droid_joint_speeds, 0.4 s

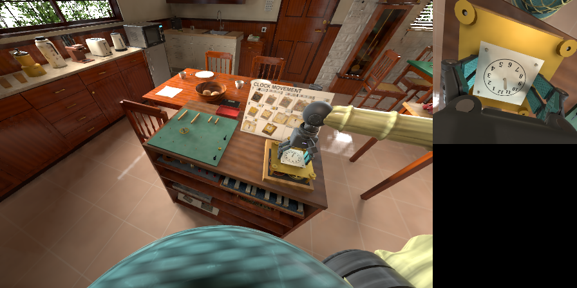R joints 149 78 29 132 -84 -82 71, 505 -399 96, -1 0 -100, 39 92 0, 99. Torso joints 606. Base. Camera 131 -10 606, 70 -8 -71, -11 -99 0

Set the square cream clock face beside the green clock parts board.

[0.10, 0.00, 0.04, -0.01, 0.11, -0.10, -0.02, 0.16, 0.000, 0.000, 0.000, 0.000]
